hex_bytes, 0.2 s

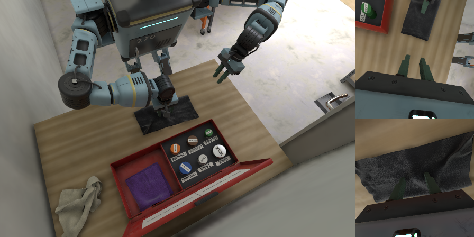R -21 846 458, 1 100 0, -93 1 -36, 50. L 214 702 562, -38 91 -18, -44 -1 90, 26. Base. Camera 1690, 4 89 45, 100 -5 0

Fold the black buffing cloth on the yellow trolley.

7FE80384F8008008008C8800800800800800800C37800800800
